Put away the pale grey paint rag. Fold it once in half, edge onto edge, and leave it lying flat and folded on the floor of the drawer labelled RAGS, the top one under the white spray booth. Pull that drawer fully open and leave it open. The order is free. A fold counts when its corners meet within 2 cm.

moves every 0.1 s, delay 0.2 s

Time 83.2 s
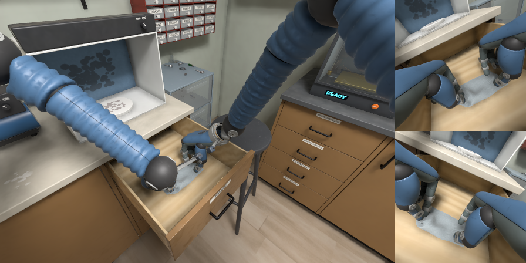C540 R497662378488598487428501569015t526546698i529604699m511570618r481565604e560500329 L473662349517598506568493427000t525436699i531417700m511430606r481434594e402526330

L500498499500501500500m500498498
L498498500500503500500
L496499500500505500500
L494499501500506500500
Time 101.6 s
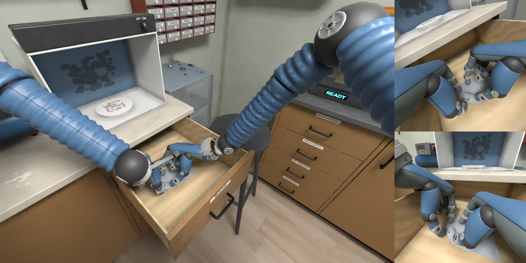C540 R471661361454583469429487569021t526542698i528608700m511570620r481565606e575520337 L460661351521598500559488420024t526460698i527392700m511430619r482435606e385520323

Rt497497500 L495501505
L496500505
L497500504i498494500
L498500502
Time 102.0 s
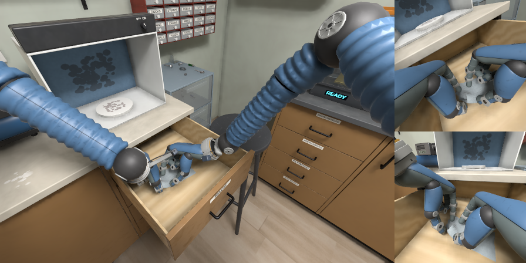C540 R471661361454583469429487569021t526542698i528608700m511570620r481565606e575520337 L458661353521598500559488420025t526460698i527390700m511430619r482435606e384519322

hold
hold
Li499497500
Li499498500
Li499499500
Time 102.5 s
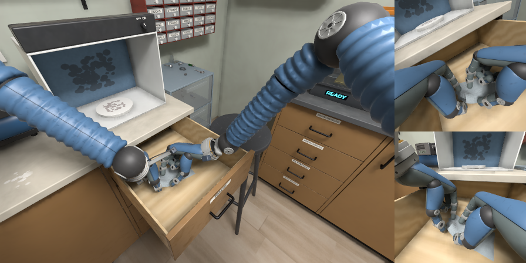C540 R471661361454583469429487569021t526542698i528608700m511570620r481565606e575520337 L457661354521598500559488420026t526460698i527388700m511430619r482435606e383519321

R501499498 L500497499t500491500i501510500
R502497498 L500493499t500490500i501512500
R502493498 L499490499500502502500t500490500i501513500
R503489499 L498489500501503503500t500492500i501506500
R504487501t500499500 L497491500502505506500t500499500i501505500
R506487503t502502500 L496495502503506507500t500498500
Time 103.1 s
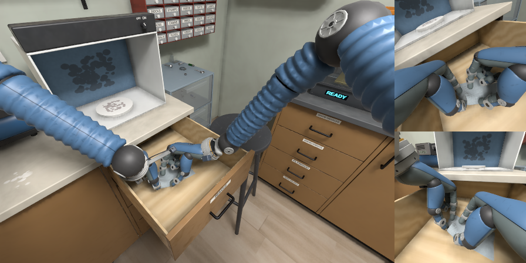C540 R472661361454583469429487569023t524540698i528608700m511570620r481565606e576519336 L457660354520598500559488420011t526451698i528399700m511430619r482435606e383517320

R507489505 L496498502502507507500t500501500i500502500
R507492507t502502500 L496499502502506506500t501495499i501506498m500500498r500500498
R507493507 L497499502502505505500t500498500i500501500m500500501r500500501
R506495507 L498499501502504505500t500496499i500504499m500500499r500500499
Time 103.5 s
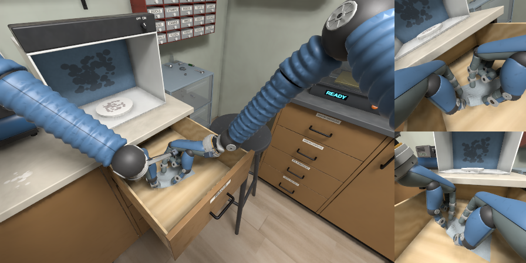C540 R473657362454583469429487569023t525541698i528608700m511570620r481565606e577516336 L455658354513599502554494416006t526448698i529404700m511430619r482435606e386515321

R505495505 L499499501502503504500t501493498i501508498m500500495r500500496
R504497503 L499499500501502503500t500502500i500499500m500500501r500500501
R503497501 Lt500499500i500501500m500500501r500500501
R502498500 L500499499500501501500t500497499i500502499m500500496r500499496
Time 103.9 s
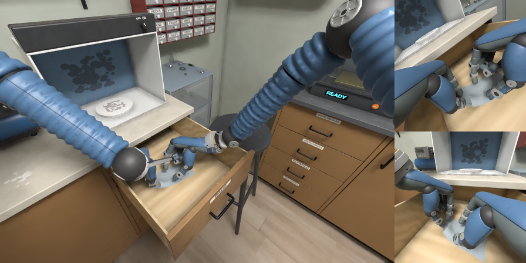C540 R475655365454583469429487569022t526541698i528608700m511570620r481565606e578515335 L454658355508600503549499413000t527443696i530409699m511430617r482435604e389514322

Lt501494499i501506499m500501495r500500495
Lt499503502i499494502m500500503r500501503
Lm500500504
Lt499506502i499492502m500500504
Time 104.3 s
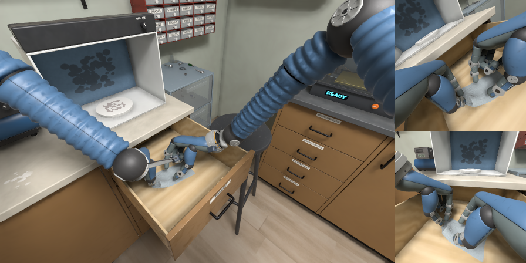C540 R476655365454583469429487569022t526541698i528608700m511570620r481565606e578514335 L453658355506600503548500412000t527440696i530413698m511430614r482434601e389513322

L502500500500500502500t500505500i499495500m500500502
L504504501499501504500
L505507501499501506500
L505507501499501506500
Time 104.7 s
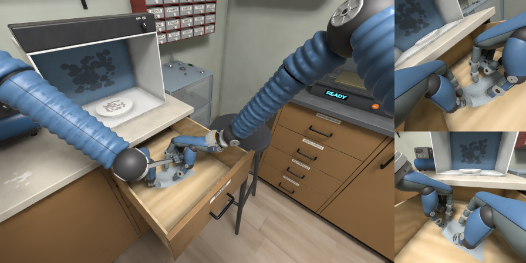C540 R476655365454583469429487569022t526541698i528608700m511570620r481565606e578514335 L453658355506600503548500412004t526446698i529404700m511430619r482436607e390513322

L504505500i500499500
L502503500
L501503499
L500503499
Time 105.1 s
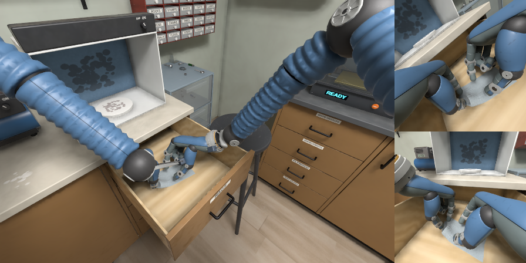C540 R476655365454583469429487569022t526541698i528608700m511570620r481565606e578514335 L454661356500600502547502412007t526449698i529402700m511430620r482436607e397514325

L500502499
L500502499
hold
hold
hold
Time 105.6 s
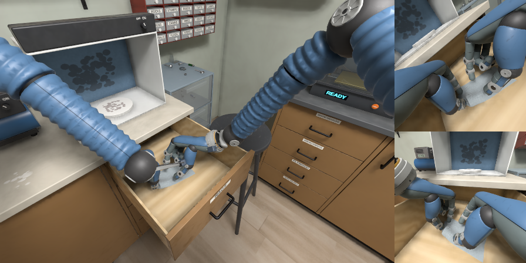C540 R476655365454583469429487569022t526541698i528608700m511570620r481565606e578514335 L454662356500600502547502412007t526449698i529402700m511430620r482436607e397515326

L500501499i500498501
Lt500501501
Li499498501
hold
Li499498500
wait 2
L500502499499500500500i499497500
L500502500497500499500t500502500
hold
L499502500498500499500
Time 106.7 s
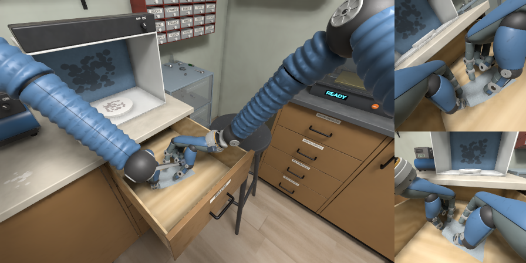C540 R476655365454583469429487569022t526541698i528608700m511570620r481565606e578514335 L454662356500600501546501411007t526448698i529401700m511430620r482436607e397515326

Li499497501
Lt500499500
hold
hold
